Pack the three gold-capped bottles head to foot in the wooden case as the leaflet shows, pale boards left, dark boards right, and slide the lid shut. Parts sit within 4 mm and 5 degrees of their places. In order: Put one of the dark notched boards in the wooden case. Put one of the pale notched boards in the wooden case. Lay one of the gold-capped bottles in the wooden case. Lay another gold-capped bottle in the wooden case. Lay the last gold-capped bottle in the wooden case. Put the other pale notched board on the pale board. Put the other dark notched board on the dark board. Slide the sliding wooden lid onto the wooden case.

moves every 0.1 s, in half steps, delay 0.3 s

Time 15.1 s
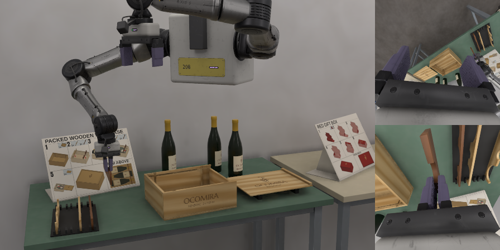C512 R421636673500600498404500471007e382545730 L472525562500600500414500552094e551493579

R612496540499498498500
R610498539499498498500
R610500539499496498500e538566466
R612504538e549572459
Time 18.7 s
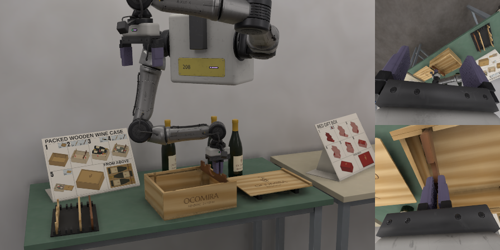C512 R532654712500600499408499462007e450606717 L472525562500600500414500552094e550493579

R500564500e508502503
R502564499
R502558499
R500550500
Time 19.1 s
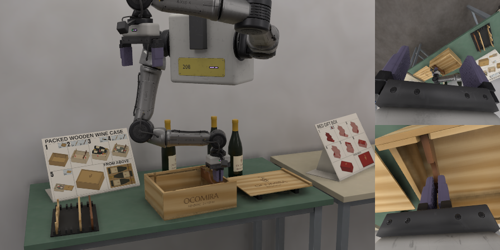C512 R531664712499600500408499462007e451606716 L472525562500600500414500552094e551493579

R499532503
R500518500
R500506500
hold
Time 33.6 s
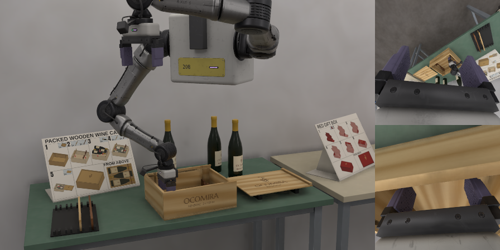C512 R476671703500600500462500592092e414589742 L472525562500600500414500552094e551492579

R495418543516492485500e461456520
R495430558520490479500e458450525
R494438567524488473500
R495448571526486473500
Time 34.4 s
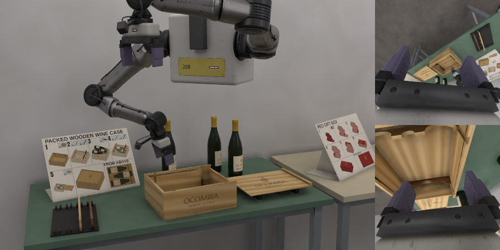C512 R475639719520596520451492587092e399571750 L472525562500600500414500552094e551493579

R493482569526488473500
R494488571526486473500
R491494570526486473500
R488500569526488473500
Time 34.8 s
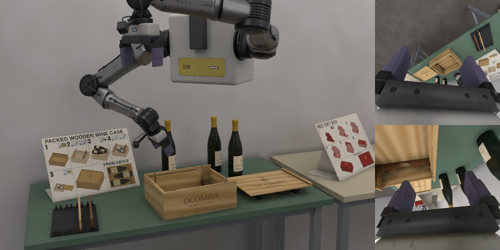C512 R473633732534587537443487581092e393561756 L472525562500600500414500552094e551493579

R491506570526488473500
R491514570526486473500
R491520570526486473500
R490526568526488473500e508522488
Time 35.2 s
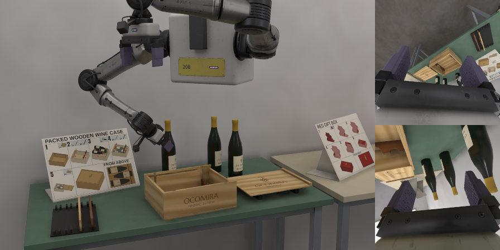C512 R471631748546568557432486572092e392556759 L472525562500600500414500552094e551493579

R490532568526488473500
R488540567526486473500
R488546567526486473500
R488554567526486473500
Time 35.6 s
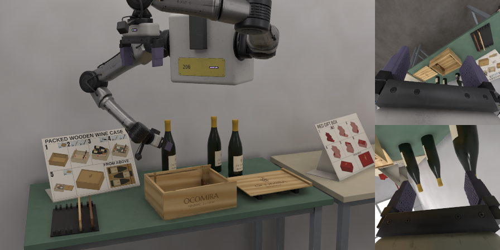C512 R469635762551546572423487563092e393558759 L472525562500600500414500552094e551492579

R489558565524486473500
R490558558521488477500
R491550549518490480500
R492538535513492484500
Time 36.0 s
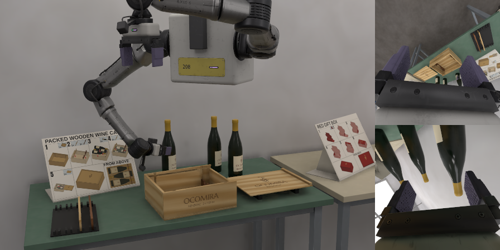C512 R467644776551521583416493553092e398568756 L472525562500600500414500552094e551492579

R494526524507496491500
R496514512503498497500
hold
R501500497
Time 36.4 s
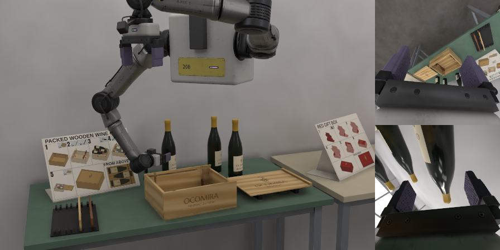C512 R465654787547502588412499547092e408580753 L472525562500600500414500552094e550492579

hold
R500500500
R504500509
R510500520
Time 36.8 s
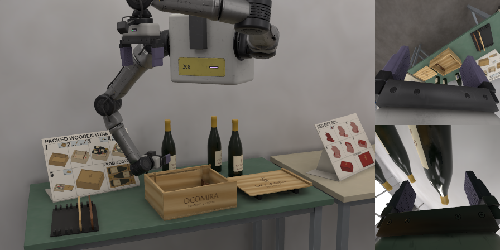C512 R464656788546500589411500546092e409582752 L472525562500600500414500552094e551492579

R519500538
R526500550500498500500
R532500559
R531500557500500500494
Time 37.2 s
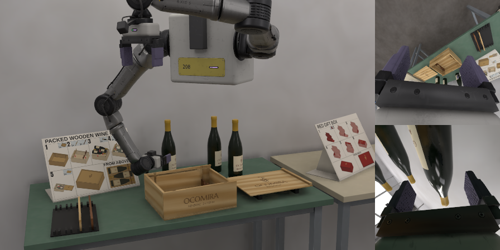C512 R465656790546500589411500546092e410582753 L472525562500600500414500552094e551492579

R525502548
R518500536e509506507
R513500523
R505500513
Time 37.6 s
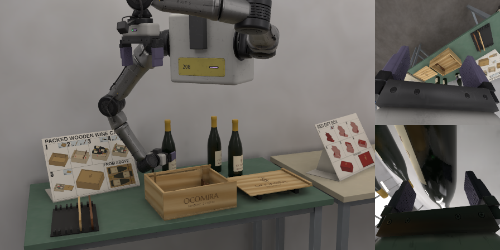C512 R470656799545500589411500545092e413583758 L472525562500600500414500552094e551492579

hold
hold
R499500498500500500460
R500500500500500500460
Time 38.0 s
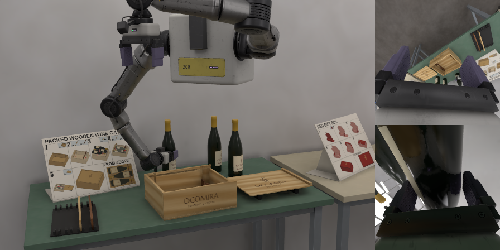C512 R474656807546500589411500546086e415584759 L472525562500600500414500552094e551493579

R500500500500500500460
R500500500500500500460
R502500499500500500460
R502500499500500500490
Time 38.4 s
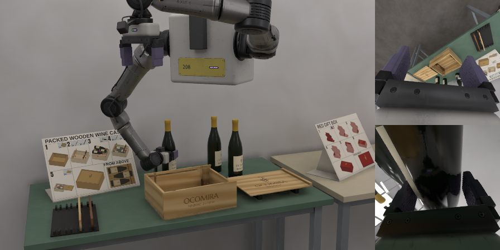C512 R474656807546500589411500546080e415584759 L472525562500600500414500552094e550493579

R502500499500500500490
R502500499500500500490
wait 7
R502488499
R501474497
R502448493500500504500
R500424489499500509500
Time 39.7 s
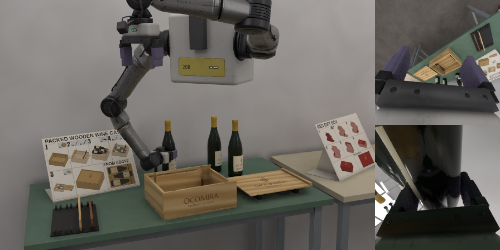C512 R474656807545500589411500545074e415584759 L472525562500600500414500552094e551493579

R505412474498500516500
R509414458494500522500
R514422443492498529500
R516430436491498532500
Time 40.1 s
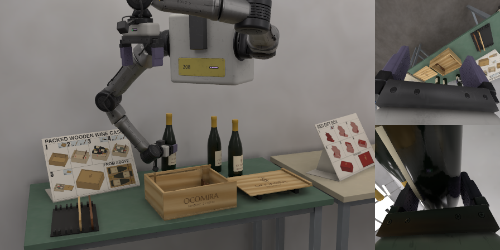C512 R474648805545504589411498545074e409578761 L472525562500600500414500552094e550493579

R514440432490500534500
R513446430490500534500
R513456430490498534500
R516464431490498534500
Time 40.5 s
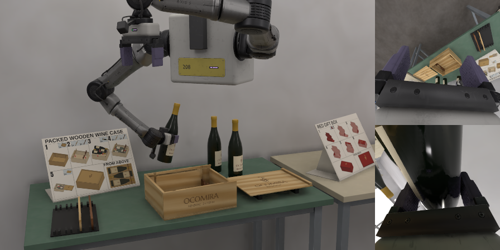C512 R477631792540522589413480545074e400566763 L472525562500600500414500552094e550493579

R516472431488500535500
R515478430488500535500e508530465
R513488430488498535500
R513496428489498537500
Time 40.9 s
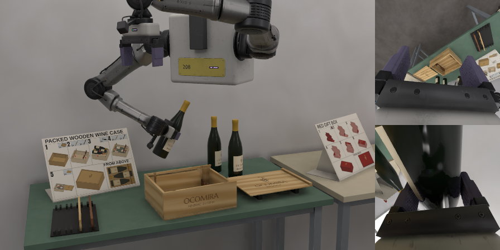C512 R480623778531540586420462547074e397564761 L472525562500600500414500552094e550493579

R513504430490498536500
R513510430488498535500
R513520428488498535500
R511526429489498537500
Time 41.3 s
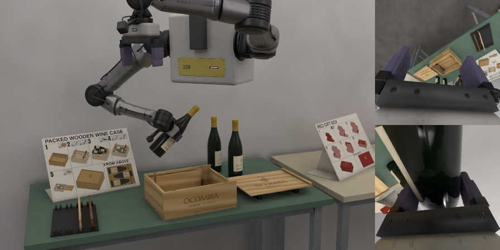C512 R482622763518555582433446551074e400571753 L472525562500600500414500552094e550493579

R510534427489498537500
R512540427487498537500e543548419
R512548427487498537500e543540406
R511552429487498537500e543534401
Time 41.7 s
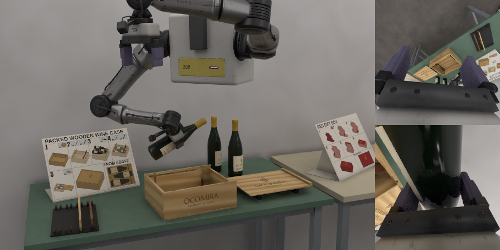C512 R484627749501564577447435555074e407583743 L472525562500600500414500552094e550493579

R509552436489498532500e542526410
R509546445491498527500e539520431
R505532459493498520500e533514459
R503520475495500515500e524510478
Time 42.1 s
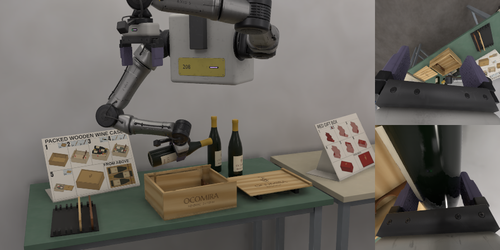C512 R487636736485569571462430560074e416591725 L472525562500600500414500552094e550492579

R500506489
R500498494500500504500
hold
hold
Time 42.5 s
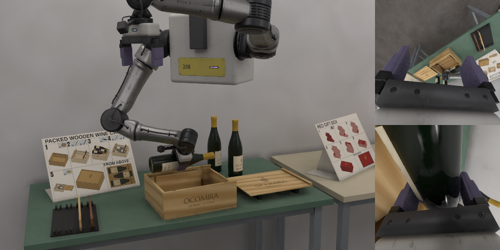C512 R488645728473570567473428564074e423595715 L472525562500600500414500552094e550492579

R499510503
R497526503
R496548506501500504500
R498560505
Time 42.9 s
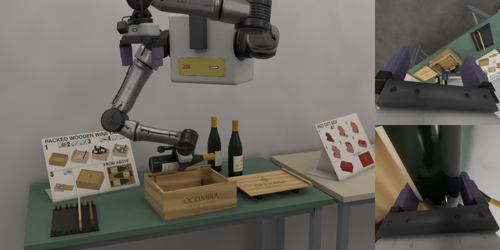C512 R488646727473570566473428564074e423595715 L472525562500600500414500552094e551492579

R498566505500500504500
R498562505e521512498
R495556504e518510497
R497548503e518510497
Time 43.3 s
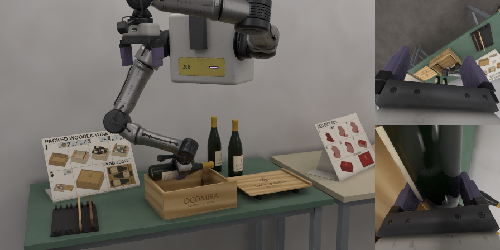C512 R487657729472569567473428564074e425596716 L472525562500600500414500552094e551492579

R499538503e517508500
R499532503e515506500
R498524501e513506499
R498518501e510504498
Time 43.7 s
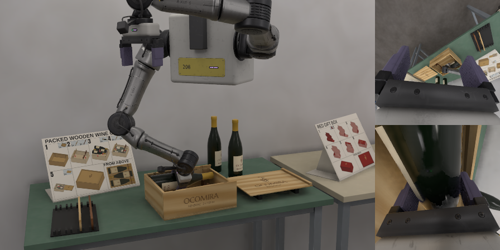C512 R487670730472569567474428564074e429599716 L472525562500600500414500552094e551493579

R499510498
R499504498
hold
R499498498
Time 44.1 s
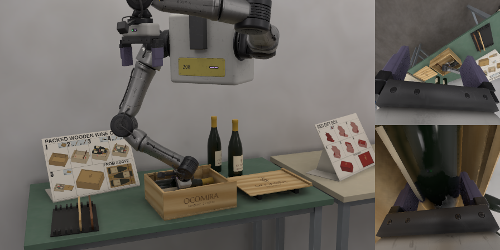C512 R486676730472569566474428564074e432600716 L472525562500600500414500552094e550493579

hold
hold
R501494497501500502500
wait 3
R499500503500500500510
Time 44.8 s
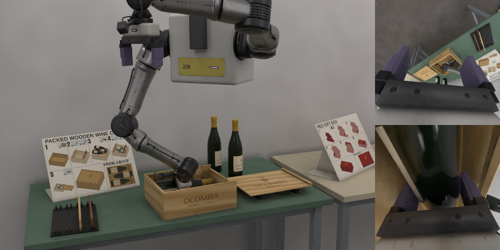C512 R487676730472569567474428564074e433600716 L472525562500600500414500552094e551493579

R499500503500500500506
hold
hold
hold
R500498496
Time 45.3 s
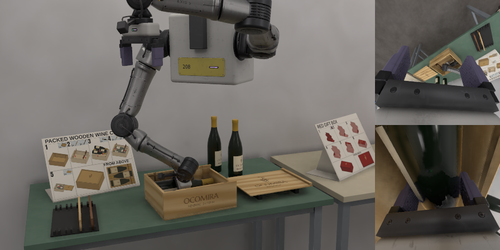C512 R487676730472569567473428564078e433600716 L472525562500600500414500552094e551492579

R503494490
R506484483
R510470477
R512450471
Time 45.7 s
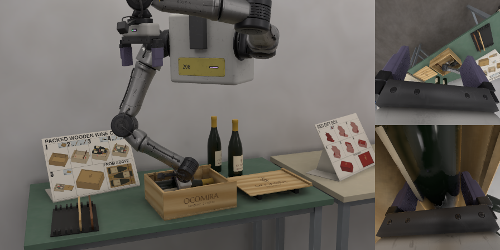C512 R487676730472569567474427564080e433600716 L472525562500600500414500552094e551492579

R514434469
R511418474499500498500e478486483
R509408486501500497514e475484486
R509412501502502493500e473486498
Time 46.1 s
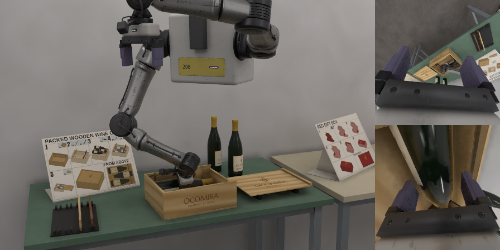C512 R489668725472569567473428564080e432599714 L472525562500600500414500552094e551492579

R514424518503504486500
R518442540506504478500
R523460558508504471500
R525474570508506467500
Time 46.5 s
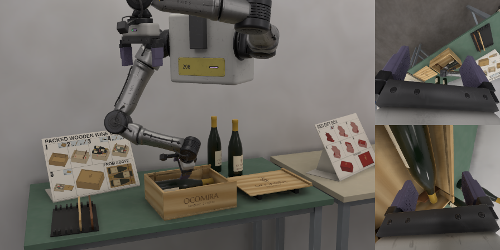C512 R491650723476570567471429564086e427596712 L472525562500600500414500552094e551492579

R527482575510508464500
R526488576509508462500e475486557
R527490573509506462500e476486554
R525492574507506463500e479484556
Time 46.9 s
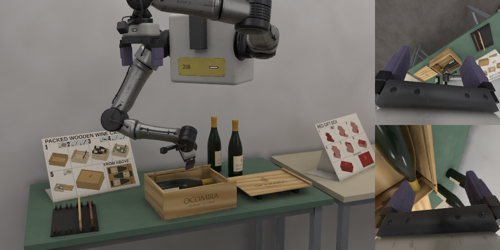C512 R496643735493570571459433562094e422595720 L472525562500600500414500552094e551492579

R527496573507508463500e483484556
R527500575509508462500
R527502573509508462500
R527504573509508462500
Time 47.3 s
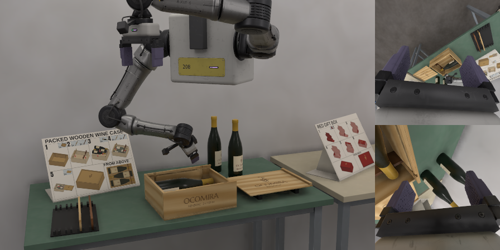C512 R501641750514565575445443561094e417592732 L472525562500600500414500552094e551492579

R525508574509508462500
R525510574507506463500
R525512574507506463500
R524516572507508463500e508500527
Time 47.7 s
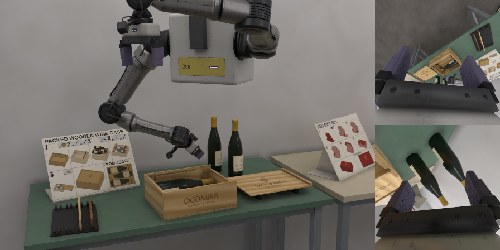C512 R507641766535553577434455560094e415589743 L472525562500600500414500552094e551492579

R523520570509508462500
R521524571509508462500
R524526572507506463500
R523530575507506463500
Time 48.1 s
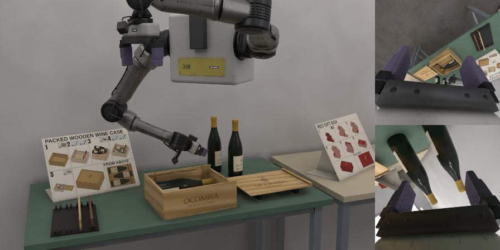C512 R512645781551537578427471562094e416588751 L472525562500600500414500552094e551492579

R524530572507506463500
R521530565508506465500
R518528557505506470500
R512524542505504479500
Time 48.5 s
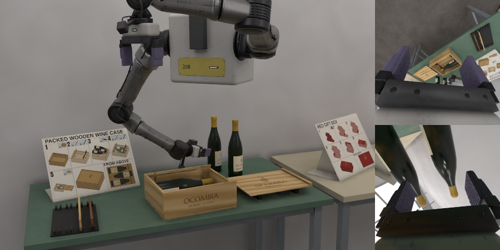C512 R516650796562517577424487564094e423591756 L472525562500600500414500552094e551492579

R507514529503502486500
R503508514501502491500
hold
R500502500
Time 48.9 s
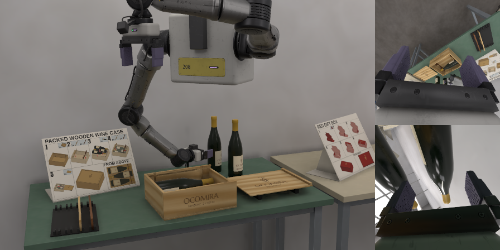C512 R520655807566502575425498566094e433594762 L472525562500600500414500552094e551492579

hold
hold
hold
R506500509
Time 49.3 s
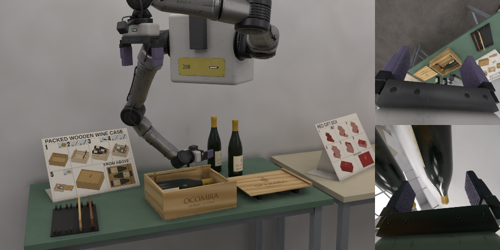C512 R520656808567500574426500567094e436595763 L472525562500600500414500552094e551492579

R515500518
R530500531
R540500542
R545500549
R543500550499498503492e544506515
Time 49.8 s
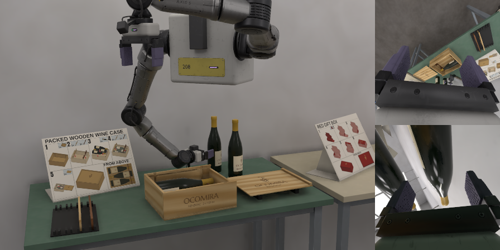C512 R521656810567500574426500567094e437595764 L472525562500600500414500552094e551492579

R535502540e538506509
R527502530e530504510
R517500521e521502509
R511498511e510500505
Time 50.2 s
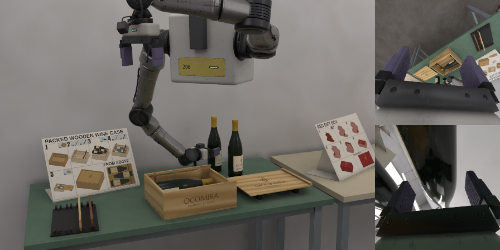C512 R530656819567500574426500567094e446597768 L472525563500600500414500552094e551492579

R503500503e505500502
Re503502501
hold
R500500500500500500460
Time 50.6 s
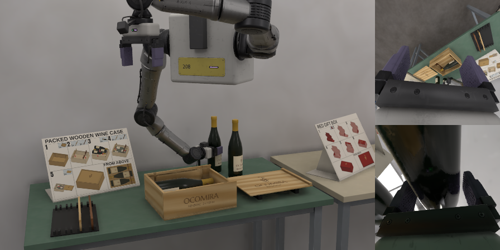C512 R534656824566501575425500566086e450597769 L472525562500600500414500552094e551492579

R500500500500500500460
R500500500500500500460
hold
R502500499500500500460
R500500500500500500490
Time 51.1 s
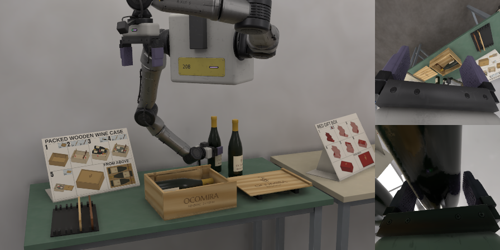C512 R534657824566501575425500566086e451597769 L472525562500600500414500552094e551492579

R500500500500500500490
R500500500500500500490
hold
hold
hold
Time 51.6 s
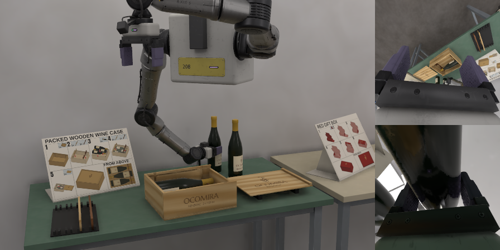C512 R534657824566501575425500566074e451597769 L472525562500600500414500552094e551492579

hold
R500488500
R501474497
R499450492498502501500
R497434486496506501500
R491422467491510504500
R488420449486512508500
R485426429481516512500e416466488
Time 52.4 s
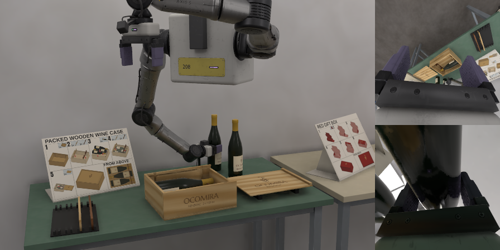C512 R534654823566502575425500566074e446596770 L472525562500600500414500552094e551492579

R483436419477518513500e424462493
R483444412475520514500
R483448412474520515500
R483456412474520515500
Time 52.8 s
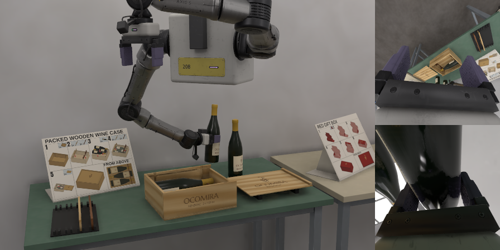C512 R531638813572516568431503573074e429589769 L472525562500600500414500552094e551492579

R483460412474520515500
R482466410474520515500
R480470411474518515500
R479478409474518515500
